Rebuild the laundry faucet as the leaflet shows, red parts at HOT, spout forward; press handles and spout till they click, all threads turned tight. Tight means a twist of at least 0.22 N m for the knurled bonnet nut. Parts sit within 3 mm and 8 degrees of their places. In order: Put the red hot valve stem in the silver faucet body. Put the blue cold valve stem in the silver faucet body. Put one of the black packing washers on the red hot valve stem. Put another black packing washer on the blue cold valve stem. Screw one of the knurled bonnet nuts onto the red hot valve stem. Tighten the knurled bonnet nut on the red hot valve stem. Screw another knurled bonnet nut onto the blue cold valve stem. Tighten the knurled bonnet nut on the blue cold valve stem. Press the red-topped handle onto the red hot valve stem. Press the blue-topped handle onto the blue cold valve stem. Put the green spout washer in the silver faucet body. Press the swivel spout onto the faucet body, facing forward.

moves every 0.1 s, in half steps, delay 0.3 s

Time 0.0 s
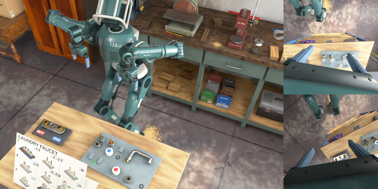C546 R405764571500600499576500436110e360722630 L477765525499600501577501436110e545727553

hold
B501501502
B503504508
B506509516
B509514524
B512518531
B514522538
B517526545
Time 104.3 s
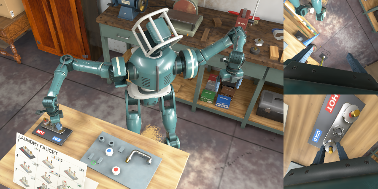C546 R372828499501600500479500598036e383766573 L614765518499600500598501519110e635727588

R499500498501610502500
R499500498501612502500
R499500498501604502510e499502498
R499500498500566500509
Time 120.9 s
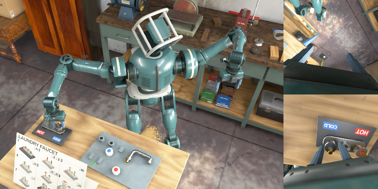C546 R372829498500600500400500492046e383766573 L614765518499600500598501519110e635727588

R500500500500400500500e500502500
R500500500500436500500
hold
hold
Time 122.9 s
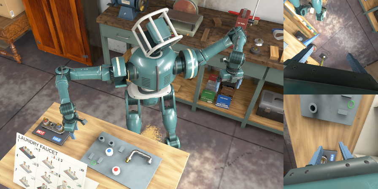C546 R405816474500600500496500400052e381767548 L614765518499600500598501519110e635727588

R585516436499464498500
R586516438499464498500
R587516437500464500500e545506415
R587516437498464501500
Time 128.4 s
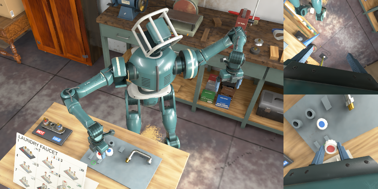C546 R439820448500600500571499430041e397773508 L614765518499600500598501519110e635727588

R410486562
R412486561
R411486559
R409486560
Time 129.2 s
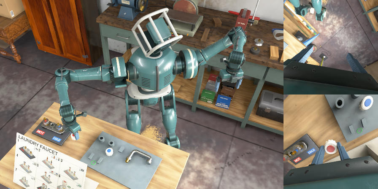C546 R401815474500600500571500430041e382767545 L614765518499600500598501519110e635727588

R410492562
R410494562e506500555
R410496562e507500547
R410500562e508502544
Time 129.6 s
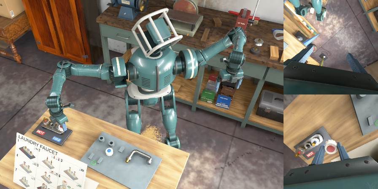C546 R381813487501600500571500430041e381766560 L614765518499600500598501519110e635727588

R412500561
R418500554
R430502546
R454510530
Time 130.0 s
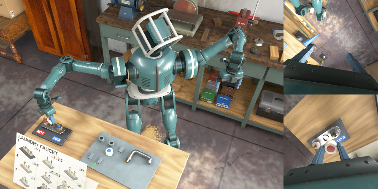C546 R362812500501600500571500430041e383766571 L614765518499600500598501519110e635727588

R480518514
R495516504
R498512501
R500506500
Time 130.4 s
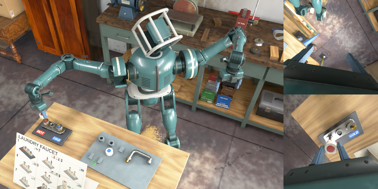C546 R349814509500600500571500430041e384766575 L614765518499600500598501519110e635727588

hold
hold
hold
hold
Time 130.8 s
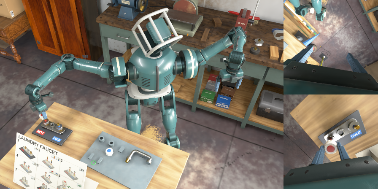C546 R349816509500600500571500430041e384766576 L614765518499600500598501519110e635727588

R500502500
R501506502
R501510502
R503510501
R502510499
R500510500
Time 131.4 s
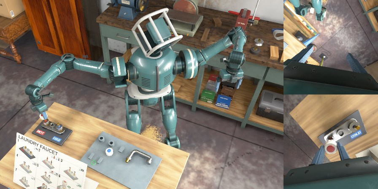C546 R349817509500600500571500430041e384766576 L614765518499600500598501519110e635727588

R500510500
R500510500
R500510500
R500512500
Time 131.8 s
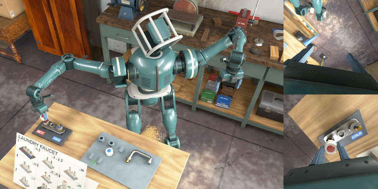C546 R349819509500600500571500430041e384766576 L614765518499600500598501519110e635727588

R500510500
R500510500e501506502
R500512500e501508502
R500516500e501506502
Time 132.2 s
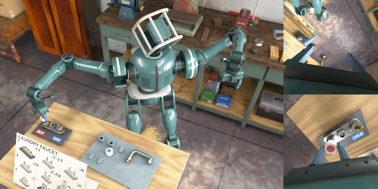C546 R349821509500600500571500430041e384766576 L614765518499600500598501519110e635727588

Re500502500
R502512499
R502508499
R502504499
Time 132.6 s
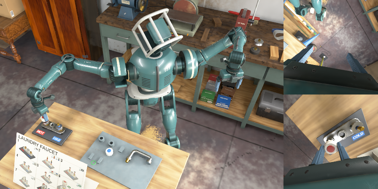C546 R349822509499600500571500430041e384767576 L614765518499600500598501519110e635727588

R502500499
R502496499
R502494499
hold
hold
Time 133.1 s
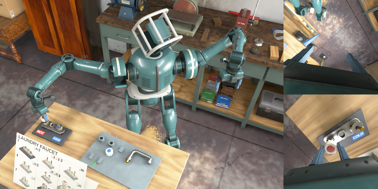C546 R349822509500600500571500430041e384767576 L614765518499600500598501519110e635727588

R500498500
hold
hold
hold
R500500500
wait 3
R500500500500500500510
R500500500500500500509
hold
hold
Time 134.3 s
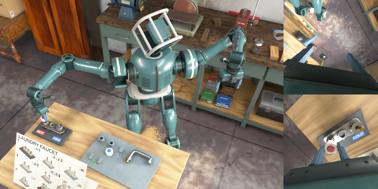C546 R349822509500600500571500430041e384767576 L614765518499600500598501519110e635727588

hold
hold
R500478500
R504456499
R520446490
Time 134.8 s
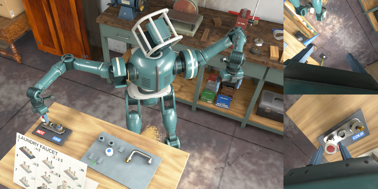C546 R349822509500600500571500430050e384767576 L614765518499600500598501519110e635727588

R540450481500500500503
R567470468e498504494
R589490458
R601502451
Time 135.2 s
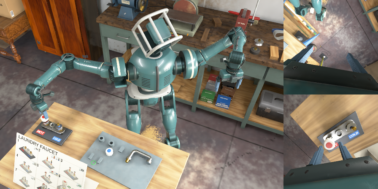C546 R352813508500600500571500430050e384765576 L614765518499600500598501519110e635727588

R604506452
R604508452
R602510453e492506456
R601514451e492508450
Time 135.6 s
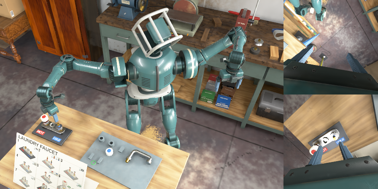C546 R371810499499600500571500430053e383765574 L614765518499600500598501519110e635727588

R601516451e493508441
R602520453e495508431
R600522454
R600522454
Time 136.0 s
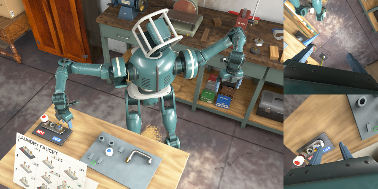C546 R393813489500600500571500430053e382766565 L614765518499600500598501519110e635727588

R602522453
R601522451
R599522452
R599522452
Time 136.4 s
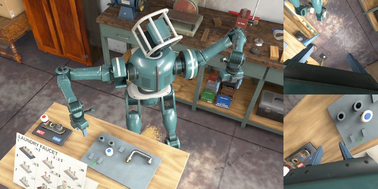C546 R415817479500600500571500430053e381768549 L614765518499600500598501519110e635727588

R600522454
R593520456
R578522464e539508428
R547524478
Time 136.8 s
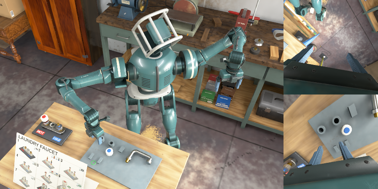C546 R436822469500600500571500430053e386771528 L614765518499600500598501519110e635727588

R522524490
R506522498
R500514500
hold
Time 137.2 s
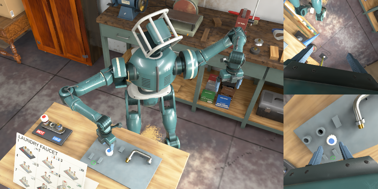C546 R450827462500600500571500430053e394774513 L614765518499600500598501519110e635727588

R500502500
hold
R500500500
hold
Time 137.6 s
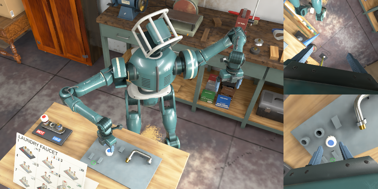C546 R450829462500600500571500430053e394774512 L614765518499600500598501519110e635727588

hold
R500512500
R502526499
R500534500
R500534500
R500530500
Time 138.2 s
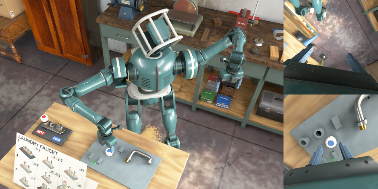C546 R450831462500600500571500430053e394775512 L614765518499600500598501519110e635727588

R500524500
R500516500
R500510500
hold
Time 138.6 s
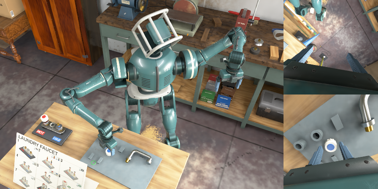C546 R450838462500600500571500430053e394777512 L614765518499600500598501519110e635727588

hold
R500500500500500500460
R500500500500500500460
R500500500500500500460
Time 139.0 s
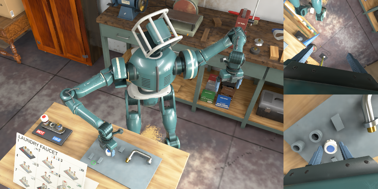C546 R450839462500600500571500430053e394777512 L614765518499600500598501519110e635727588

R500500500500500500460
hold
hold
R500482500
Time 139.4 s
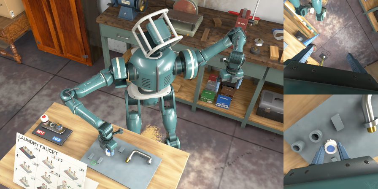C546 R450839462500600500571500430041e394777512 L614765518499600500598501519110e635727588

R500462500
R494442502
R487432505
R467434515
R445446525
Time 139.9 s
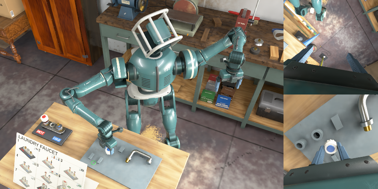C546 R450834462500600500571500430041e394776512 L614765518499600500598501519110e635727588

R425458535
R411466542
R406470544
R406470544
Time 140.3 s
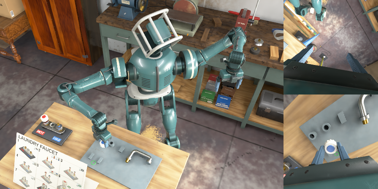C546 R442821466500600500571500430041e390773518 L614765518499600500598501519110e635727588

R406472544
R406476544
R406480544
R404486545
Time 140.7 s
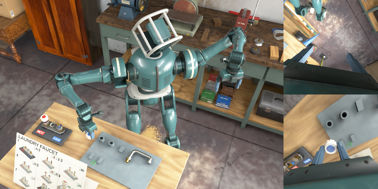C546 R422815475501600500571499430041e383769537 L614765518499600500598501519110e635727588

R404492545e500496573
R404496545e503500565
R404502545e506500560
R404506545e507498553
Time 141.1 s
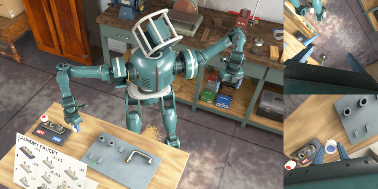C546 R401811485500600500571500430041e381767555 L614765518499600500598501519110e635727588

R412506540e507500540
R425506535
R453512522500498500500
R478518510
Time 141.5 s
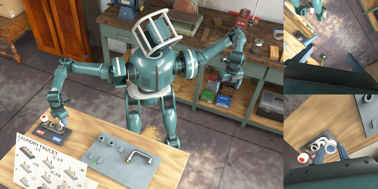C546 R381812494500600500571500430041e382767568 L614765518499600500598501519110e635727588

R494516502
R500512500
hold
hold
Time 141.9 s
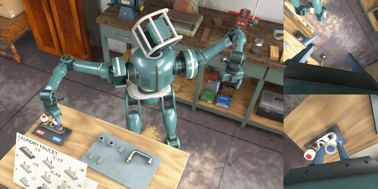C546 R372815498501600500572499431041e383766573 L614765518499600500598501519110e635727588

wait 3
R500502500
R500506500
R500510500
R500510500
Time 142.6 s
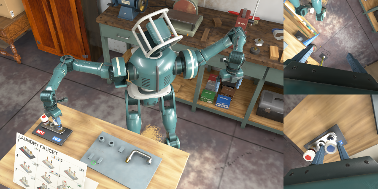C546 R372816498500600500572500431041e383766573 L614765518499600500598501519110e635727588

R500510500
R500510500
R500510500
R501510502
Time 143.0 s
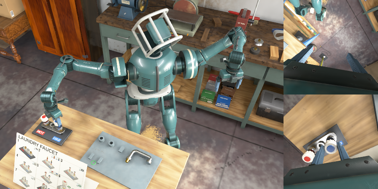C546 R372818498500600500572500431041e383766573 L614765518499600500598501519110e635727588

R500512500
R500512500
R500510500
R500510500
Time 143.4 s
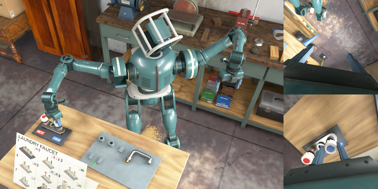C546 R372820499500600500572500431041e383766573 L614765518499600500598501519110e635727588

R500512500
R500516500
hold
R499512498
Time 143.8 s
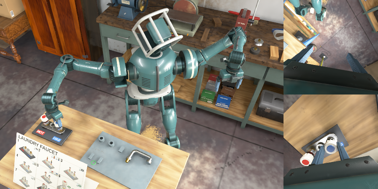C546 R372821499500600499572500430041e383766573 L614765518499600500598501519110e635727588

R499508498
R499504498
R499500498
R499496498
R499494498
hold
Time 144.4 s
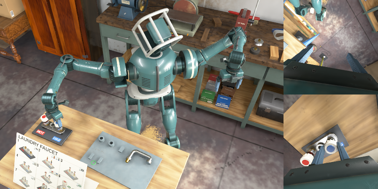C546 R372821499500600500572500431041e383766573 L614765518499600500598501519110e635727588

hold
R500500500
hold
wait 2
R500500500500500500510
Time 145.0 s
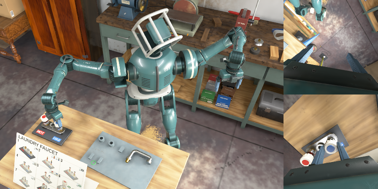C546 R372821499500600500572500431041e383766573 L614765518499600500598501519110e635727588

hold
hold
hold
hold
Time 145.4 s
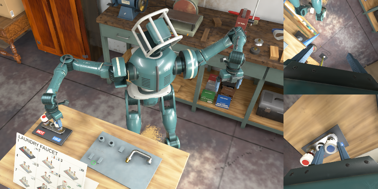C546 R372821499500600500572500431047e383766573 L614765518499600500598501519110e635727588

hold
R500480500
R501460497500502500500
R512448487500506500500
R527450475500512500486
R549468454500522500500
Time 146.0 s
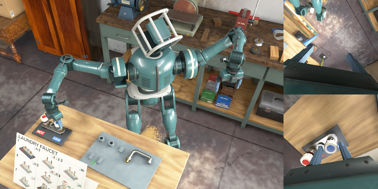C546 R372820499500600500572500431051e383766573 L614765518499600500598501519110e635727588

R566490437500532500500e490508440
R576502429501536502500e491512426
R577506426501536502500
R578510428500536500500
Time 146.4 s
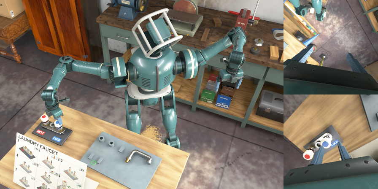C546 R378810493500600500565499424040e382765568 L614765518499600500598501519110e635727588

R578514428499536498500
R576520431500536500500
R575526431500536500500
R573532432498536501500
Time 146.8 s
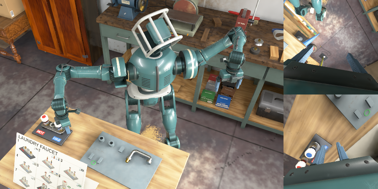C546 R394811478500600500543500410037e381767551 L614765518499600500598501519110e635727588

R573536432498534501500
R573538432498534501500
R571540435500534500500
R562538443500530500500
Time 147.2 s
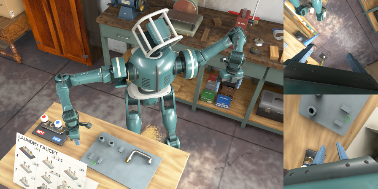C546 R410816463500600501518501402037e384770533 L614765518499600500598501519110e635727588

R549534454497522499500
R528530472497514499500e517504472
R513526489
R503518497
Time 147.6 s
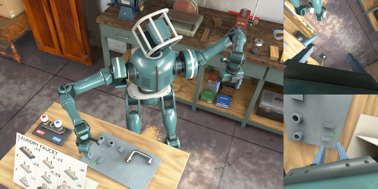C546 R425824449500600501493501400037e392774516 L614765518499600500598501519110e635727588

R500514500
hold
hold
hold
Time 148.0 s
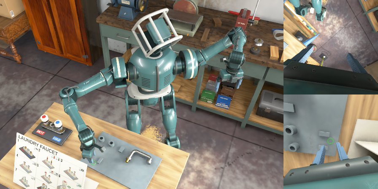C546 R429830446501600500487500401037e394775512 L614765518499600500598501519110e635727588

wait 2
R501514502
R501526504
R501534502
R500534500
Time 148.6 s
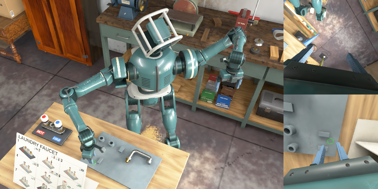C546 R429831446501600500487500401037e394775513 L614765518499600500598501519110e635727588

R500532500
R500526500
R501518502
R500510500
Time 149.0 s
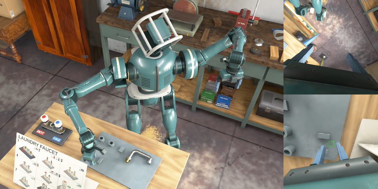C546 R429837446501600500487500401037e394777513 L614765518499600500598501519110e635727588

R500504500
hold
R500500500500500500464
hold
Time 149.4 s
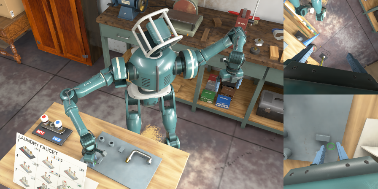C546 R429841446501600500487500401037e394778513 L614765518499600500598501519110e635727588

hold
hold
hold
hold
